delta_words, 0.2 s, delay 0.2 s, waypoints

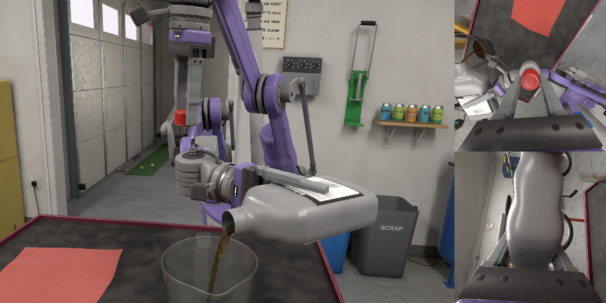R 134 186 449, 78 1 -62, -2 100 0, 57. L -68 75 581, -4 100 7, -52 -8 85, 39. Camera 371, 1 23 97, 100 -4 0

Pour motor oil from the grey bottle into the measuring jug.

R up 1 away 1 tipnear 1 tipleft 1 close 10 L right 0 tipaway 0 close 38
